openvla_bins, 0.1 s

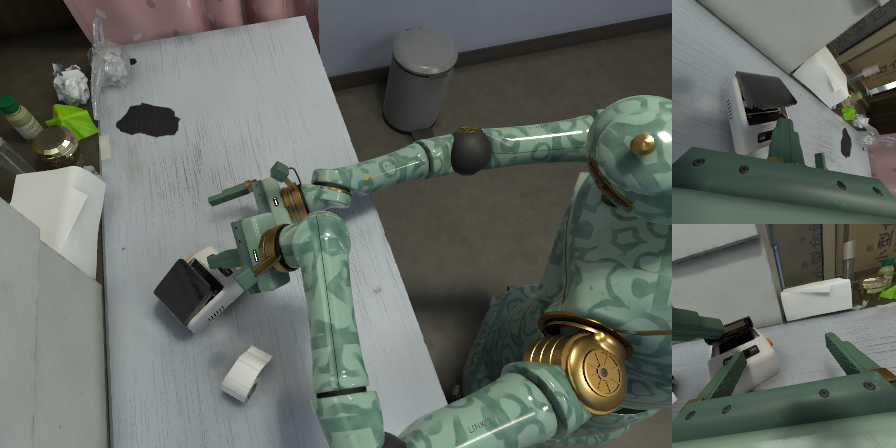R -204 7 788, -94 34 -5, -33 -85 42, 110. L -192 60 708, -83 18 53, -25 -97 -7, 0. Camera 770, 2 -46 -89

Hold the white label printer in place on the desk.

128 128 128 128 128 128 255 128 128 129 129 127 132 0
